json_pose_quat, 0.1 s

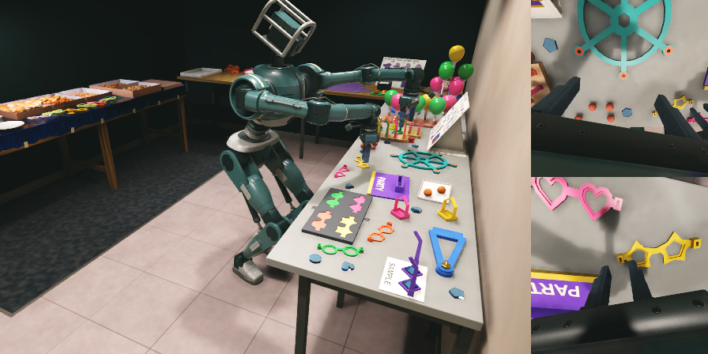R 436 106 763, 1 0 -100, -61 79 -1, 26. L 501 360 883, 0 0 -100, 0 -100 0, 110. Base. Camera 1036 -1296 1349, -58 70 -42, 77 64 1
{"right": {"position": [0.436, 0.106, 0.763], "rotation": [0.004, -0.323, 0.946, -0.003], "gripper": 0.026}, "left": {"position": [0.501, 0.360, 0.883], "rotation": [0.000, 1.000, 0.000, 0.000], "gripper": 0.110}, "base": [0.000, 0.000, 0.000]}

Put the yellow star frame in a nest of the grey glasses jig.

{"right": {"position": [0.435, 0.106, 0.745], "rotation": [0.002, -0.323, 0.946, 0.000]}}
